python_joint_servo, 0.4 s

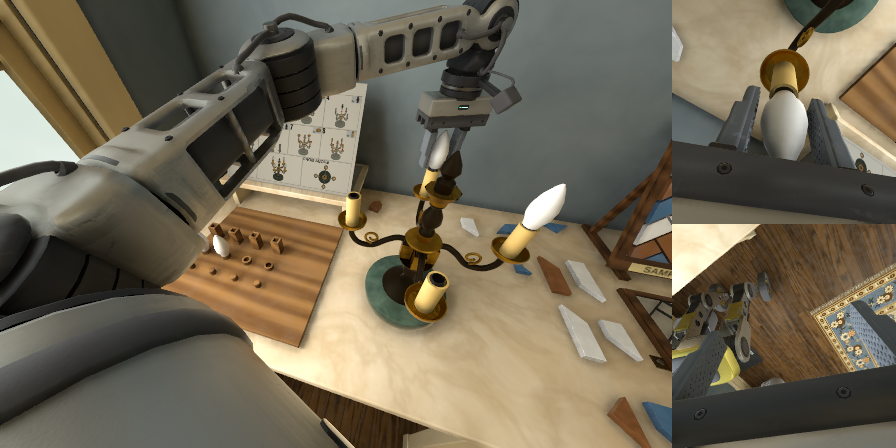R joints 24 116 14 109 129 -115 26, 250 -390 441, 0 0 -100, 0 -100 0, 110. L joints 103 18 -91 57 -82 99 -97, 567 134 289, 1 1 -100, -70 72 0, 42. Torso joints 472. Base. Head 36 44. Camera 106 49 510, 58 43 -69, 59 -80 0
right.servo_j([0.416, 2.020, 0.242, 1.910, 2.252, -2.008, 0.457])
right.gripper.move(0.110)
left.servo_j([1.794, 0.318, -1.592, 0.987, -1.430, 1.724, -1.691])
left.gripper.move(0.042)
torso.move(0.472)
base.move(0.000, 0.000, 0.000)
head.move(0.637, 0.762)

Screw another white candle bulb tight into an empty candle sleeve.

left.servo_j([1.803, 0.317, -1.612, 0.988, -1.415, 1.716, -0.824])
